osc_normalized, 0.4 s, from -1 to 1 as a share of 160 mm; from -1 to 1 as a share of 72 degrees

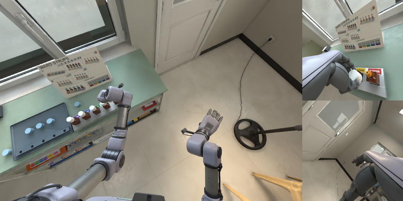R 390 -304 244, 37 -38 -85, 75 -42 52, 96, tips 15 -12 123, 26 105 124, 5 106 125, -16 106 122, -40 102 103. L 483 318 183, 0 0 -100, -27 -96 0, 26, tips 15 -27 124, 22 -68 125, 5 -68 125, -12 -43 56, -28 -40 51. Base. Camera 216 6 916, 36 4 -93, 10 -99 0

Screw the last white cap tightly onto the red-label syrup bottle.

[0.000, 0.000, 0.000, 0.000, 0.000, 0.000, -1.00, 0.000, 0.000, 0.000, 0.000, 0.000, 0.000, 0.000, 0.000, 0.000, 0.000, 0.000, 0.000, 0.000, 0.000, 0.000, 0.161, -0.001, -0.067, 0.000, 0.000, 0.000, 0.77, 0.000, 0.000, 0.000, 0.000, 0.000, 0.000, 0.000, 0.000, 0.000, 0.000, 0.000, 0.000, 0.000, 0.000, 0.000, 0.000, 0.000, 0.000]
